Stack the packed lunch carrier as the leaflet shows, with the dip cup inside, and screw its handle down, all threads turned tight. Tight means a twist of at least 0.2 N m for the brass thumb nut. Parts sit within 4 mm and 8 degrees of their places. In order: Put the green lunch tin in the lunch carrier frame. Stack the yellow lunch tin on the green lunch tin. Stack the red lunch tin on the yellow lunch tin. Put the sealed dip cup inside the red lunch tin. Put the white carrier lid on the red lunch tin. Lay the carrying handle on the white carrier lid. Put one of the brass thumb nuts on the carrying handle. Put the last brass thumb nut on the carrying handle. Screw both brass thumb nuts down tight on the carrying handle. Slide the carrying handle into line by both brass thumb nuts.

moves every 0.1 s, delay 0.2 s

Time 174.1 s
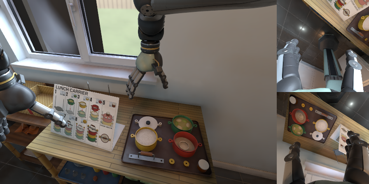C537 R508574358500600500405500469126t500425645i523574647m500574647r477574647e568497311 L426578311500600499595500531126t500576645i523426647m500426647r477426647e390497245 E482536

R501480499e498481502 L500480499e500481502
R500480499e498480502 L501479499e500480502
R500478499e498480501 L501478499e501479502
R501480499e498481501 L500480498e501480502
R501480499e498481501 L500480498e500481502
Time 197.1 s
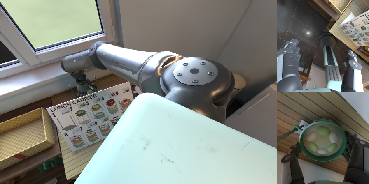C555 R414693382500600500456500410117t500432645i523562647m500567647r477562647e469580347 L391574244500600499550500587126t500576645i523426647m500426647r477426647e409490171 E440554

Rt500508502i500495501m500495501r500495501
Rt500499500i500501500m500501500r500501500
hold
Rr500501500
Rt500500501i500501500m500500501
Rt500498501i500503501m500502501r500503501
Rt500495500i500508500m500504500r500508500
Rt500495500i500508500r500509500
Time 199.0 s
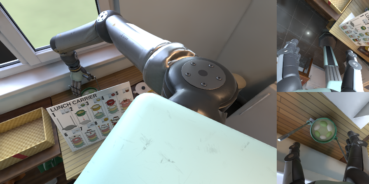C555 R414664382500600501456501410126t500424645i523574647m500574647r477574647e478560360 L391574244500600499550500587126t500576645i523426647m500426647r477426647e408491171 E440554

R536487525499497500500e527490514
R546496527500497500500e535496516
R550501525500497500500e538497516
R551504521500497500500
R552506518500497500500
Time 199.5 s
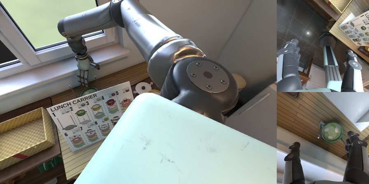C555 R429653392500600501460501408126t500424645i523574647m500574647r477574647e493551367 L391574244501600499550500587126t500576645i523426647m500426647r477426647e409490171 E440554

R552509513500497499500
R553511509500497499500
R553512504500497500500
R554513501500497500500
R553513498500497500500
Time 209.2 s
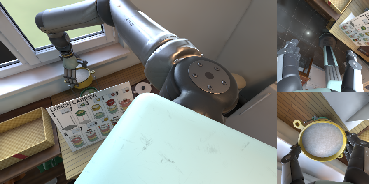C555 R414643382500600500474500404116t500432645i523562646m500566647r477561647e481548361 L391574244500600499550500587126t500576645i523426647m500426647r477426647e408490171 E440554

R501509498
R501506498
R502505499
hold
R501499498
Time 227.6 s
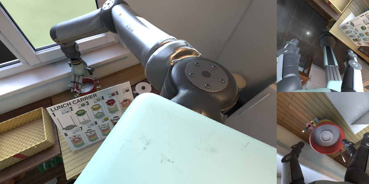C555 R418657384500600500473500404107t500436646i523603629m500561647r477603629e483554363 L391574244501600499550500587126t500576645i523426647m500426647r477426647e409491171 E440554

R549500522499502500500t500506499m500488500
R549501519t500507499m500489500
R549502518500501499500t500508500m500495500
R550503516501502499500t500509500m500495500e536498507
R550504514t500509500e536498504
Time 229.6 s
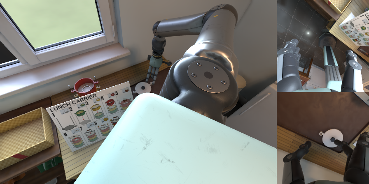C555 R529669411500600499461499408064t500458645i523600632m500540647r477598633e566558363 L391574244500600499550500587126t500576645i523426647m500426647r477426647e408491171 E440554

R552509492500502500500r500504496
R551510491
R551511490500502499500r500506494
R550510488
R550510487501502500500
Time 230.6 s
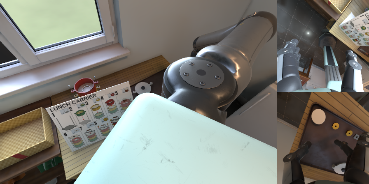C555 R581682402500600499456499410064t500458645i523600632m500540647r477599633e586557348 L390574244500600499550500587126t500576645i523426647m500426647r477426647e407491171 E440554

R523508488r500504496
R511504493
hold
hold
Rr500504496
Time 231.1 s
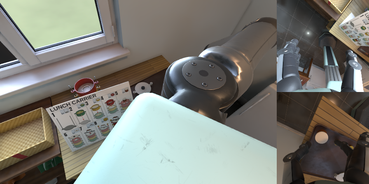C555 R597687396500600499455499411064t500458645i523600632m500540647r477598633e590559344 L390574245500600499550500587126t500576645i523426647m500426647r477426647e407491171 E440554

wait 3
R500499499r500504496
R499499499
hold
hold
Rr500504496
hold
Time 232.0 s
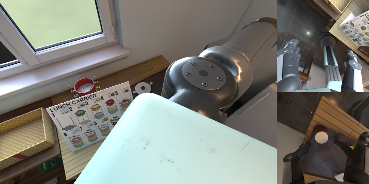C555 R597687396500600499455499411064t500458645i523600632m500540647r477598633e590559344 L390574244500600499550500587126t500576645i523426647m500426647r477426647e407491171 E440554

hold
R501503499501500500500e501506498
R502507500r500504496e501513498
R504507505502501500500e503520492
R505506506503501499500e508533484
R501511497500500500500e506544479
R497516491498499501500r500504497e499538487
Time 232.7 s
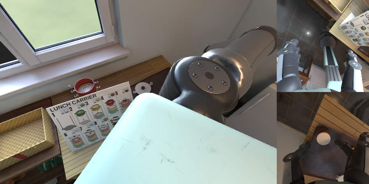C555 R598690398501600502454502411064t500458645i523600632m500540647r477597634e591564342 L390574244500600499550500587126t500576645i523426647m500426647r477426647e407491171 E440554

R497517494e494526496
R499509498e495514500
R500502499r500504496
hold
Rr500504497
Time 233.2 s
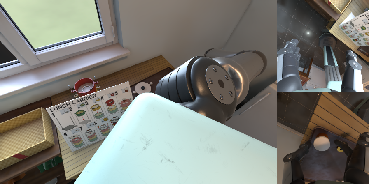C555 R597697396500600501455501411064t500458645i523600632m500540647r477599632e591581336 L390574245500600499550500587126t500576645i523426647m500426647r477426647e407491171 E440554

Rt500502500i500503497m500498500r500503497
R500499499t500505500m500495500r500503497
Re499504499
Rt500505500m500495500
Rt500505500m500495500e499506498
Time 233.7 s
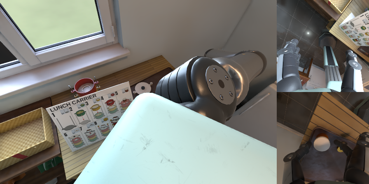C555 R598697396500600501455501411061t500459645i523599632m500538647r477602630e591581336 L390574245500600499550500587126t500576645i523426647m500426647r477426647e407491171 E440554

Rt500505500m500495500
Rt500505500m500495500
Rt500505500m500495500
Rt500505500m500495500
Rt500506500m500495500
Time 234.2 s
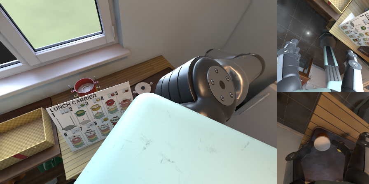C555 R597697397500600501455501411048t500466645i523599632m500531647r477602629e591583335 L390574245500600499550500587126t500576645i523426647m500426647r477426647e407491171 E440554

Rt500502499m500497499
Rt500506498i500502498m500490497r500497503
Rt500510497i500498501m500484495r500494505
Rt500511497i500495504m500483495
Rt500511498i500495504r500494505
Ri500496503r500494505
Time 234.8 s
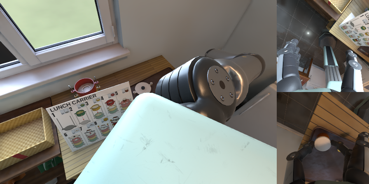C555 R598697396500600501455501411040t500469645i523596635m500528646r477599632e591583335 L390574245500600499550500587126t500576645i523426647m500426647r477426647e407491171 E440554

Rr500493505
R500497498t500511497i500498501r500493505
R499485499e505498495
R497473500i500499501r500495503e509493492
R486466505500497501500i500496502r500497502e507488497
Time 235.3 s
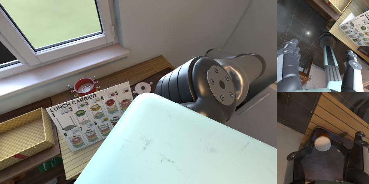C555 R597697396500600501455501411040t500470645i523590639m500527646r477590639e591583335 L390574244500600499550500587126t500576645i523426647m500426647r477426647e407491171 E440554

R474465510500495501500
R463467515500494500500i500497502r500498501
R457470516500493500500i500496502r500499500
R455472515500493500500
R454473514500493500500i500498501r500498501e488479524
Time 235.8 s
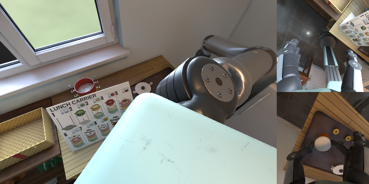C555 R585679402500600501462501408040t500470645i523586642m500527646r477585642e594576334 L390574245500600499550500587126t500576645i523426647m500426647r477426647e407491172 E440554

R453474512500492500500i500498501r500496502e486470526
R451475510500492500500e483473526
R450476508499493501500e480479525
R450477507500493501500r500497501e480485523
R450478506500493500500e478485521
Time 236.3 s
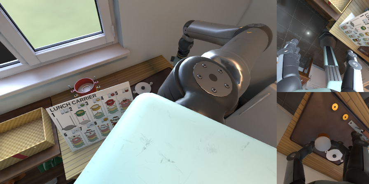C555 R561666408501600501474501404040t500470645i523582644m500527646r477582643e588564345 L390574244500600499550501587126t500576645i523426647m500426647r477426647e407491171 E440554

R450478505500493500500i500499500r500497501e476490522
R448478504500492501500
R449479501500492500500
R448479500500493500500i500497501
R448480499500493500500
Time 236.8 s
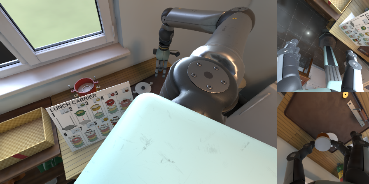C555 R531653412500600501489501401040t500470645i523580644m500527646r477578645e576558356 L390574244500600499550500587126t500576645i523426647m500426647r477426647e407491171 E440554

R448481498500493500500
R448481496500493500500
R448482495500492501500
R448482494500492501500e462489514 Le500499502
R448483492500493500500
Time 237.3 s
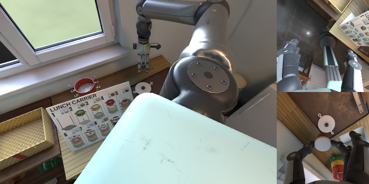C555 R502643411500600501503501400040t500470645i523578645m500527646r477578645e560555366 L391574244500600499550501587126t500576645i523426647m500426647r477426647e408491171 E440554

R447482491500493500500
R449486488500493500500e456484508
R448485487500493501500e456478505
R448485486500493501500e454476502
R448487484500492500500
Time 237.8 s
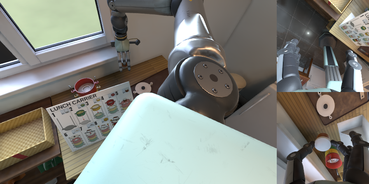C555 R474635406500600500516500401040t500470645i523578645m500527646r477578645e539549372 L391574244500600499550501587126t500576645i523426647m500426647r477426647e408491171 E440554

R449488483500492500500
R449491481500493500500
R449492479501493501500
R449494477501493501500
R452498476500493500500
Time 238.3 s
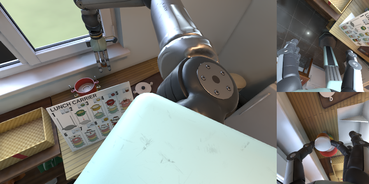C555 R448630399500600500529500404040t500470645i523578645m500527646r477578645e514540372 L391574244500600499550500587126t500576645i523426647m500426647r477426647e408490171 E440554

R453503474500493500500
R454511474500492501500
R461519475500493501500
R476531483500495500500e470514487
R490538491501497500500
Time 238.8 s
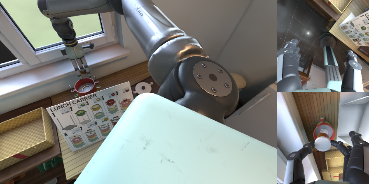C555 R419632385500600500543500410040t500470645i523578645m500527646r477578645e490541365 L391574244500600499550500587126t500576645i523426647m500426647r477426647e409490171 E440554

R498535497501498501500
R502527499500499501500
R502514500
R501504499
hold
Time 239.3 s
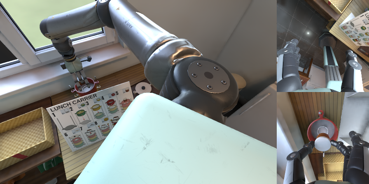C555 R414650381500600500547500412040t500470645i523578645m500527646r477578645e481549361 L391574244500600499550500587126t500576645i523426647m500426647r477426647e408490171 E440554

hold
hold
hold
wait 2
R501510499
R501521500
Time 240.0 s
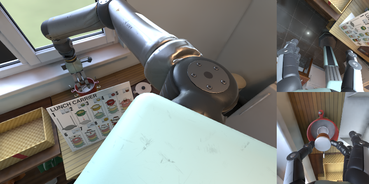C555 R414650381499600500547500412040t500470645i523578645m500527646r477578645e481550361 L391574244500600499550500587126t500576645i523426647m500426647r477426647e408490171 E440554

R501527500
R501527500
R502525499
R501519499
R501513499
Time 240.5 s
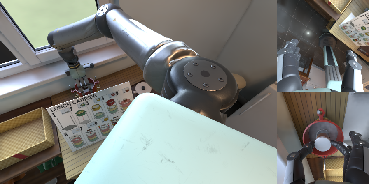C555 R414663382500600500547500412040t500470645i523578645m500527646r477578645e479557360 L391574244500600499550500587126t500576645i523426647m500426647r477426647e409490171 E440554

R502508499
R502503499
R501500499
hold
hold
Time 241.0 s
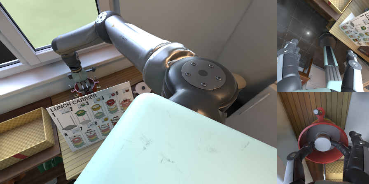C555 R414668382499600500547500412040t500470645i523578645m500528646r477578645e477561359 L391574244500600499550500587126t500576645i523426647m500426647r477426647e408490171 E440554

Rt500508498m500487497
Rt500503499m500496499
Rt500499500m500501500
R501498499
R501492499t500499500
R501484499t500499500m500500499
R501475499t500497500m500502500
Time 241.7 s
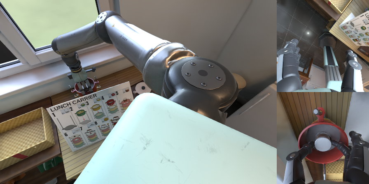C555 R414668382499600500547500412043t500469645i523578645m500530646r477578645e477561359 L391574244500600499550500587126t500576645i523426647m500426647r477426647e408490171 E440554

R501471498t500494500i500508496m500505500r500508496
R501479498i500516491m500505500r500516491
Rt500497500i500517491m500504500r500517490
R501499499i500516489r500515490
Ri500511492r500510492
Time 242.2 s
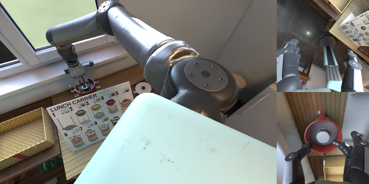C555 R414658382499600500547501412051t500464645i523584642m500533646r477585642e480555361 L391574244500600499550500587126t500576645i523426647m500426647r477426647e408490171 E440554

Rm500500501
Rt500494502m500506502r500503497
Rt500481504i500501499m500518503r500502498
Rt500472503m500530502r500502499
Rt500469499i500501499m500531499
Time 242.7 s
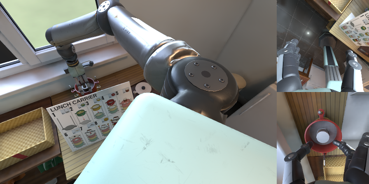C555 R414658382499600500547500412056t500463645i523602630m500536647r477601630e480555361 L391574244500600499550500587126t500576645i523426647m500426647r477426647e409490171 E440554

Ri500502498m500522497
hold
Rt500491498
Rt500495498
Rt500497499
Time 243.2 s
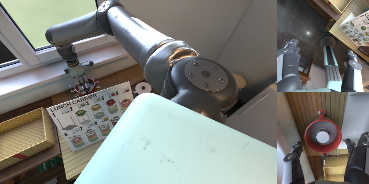C555 R414658382499600500547500412125t500429646i523601631m500572647r477603629e480555361 L391574244500600499550500587126t500576645i523426647m500426647r477426647e409490171 E440554

R501497499t500501500i500502498m500499500
R501484499t500504500m500495500
R501471499t500508500m500492500
R501463499t500510500m500490500
R502464499t500510499m500490499
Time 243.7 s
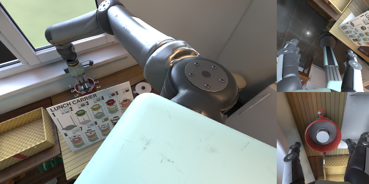C555 R414655382500600500547500412126t500427645i523600631m500572647r477603629e480553361 L391574244500600499550500587126t500576645i523426647m500426647r477426647e409490171 E440554

R506475504500501500500t500508499m500489499
R514490509500502499500t500507500m500489500
R525504517500504499500t500506500m500489500
R535513524500507500500t500507500m500489500
R542519525500508500500t500507499m500489495
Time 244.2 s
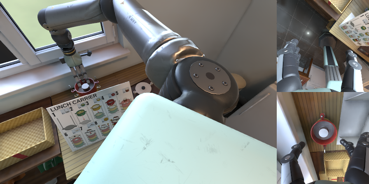C555 R417641384500600501546501411097t500440645i523600631m500555646r477603629e485546363 L391574244500600499550500587126t500576645i523426647m500426647r477426647e408490171 E440554

R544521523500508500500t500508500m500489491
R545522520500508500500t500508500m500489487
R545523518500508500500t500509498m500490489
R545523516500508500500t500509494m500490492
R546524514500508500500t500510491m500496496
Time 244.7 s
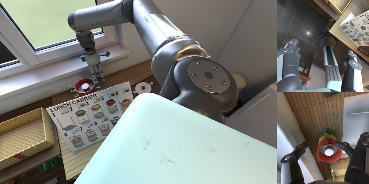C555 R438651397500600500533500406070t500449645i523600631m500537638r477603629e502551370 L391574244500600499550500587126t500576645i523426647m500426647r477426647e408490170 E440554

R547524512500508500500t500509489m500497499
R546524510501508500500t500509488
R546524507501508500500t500509491
R546524505500508500500t500503500i500502498m500497499e526507500
R547525503500508500500t500499505i500500499m500493498r500498502e525505499
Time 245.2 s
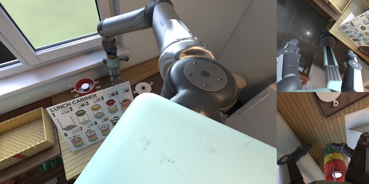C555 R463665405500600500518500402046t500465633i523600631m500528631r477603629e520557373 L391574244500600499550500587126t500576645i523426647m500426647r477426647e408490171 E440554

R547525501500508500500t500497502i500503498m500499500r500500499e526508498 L500500498
R548525499500508500500t500502498m500502501e526508497
R547525497500508500500r500501499e524507496
R545525495500508500500t500503497
R542525494501507500500
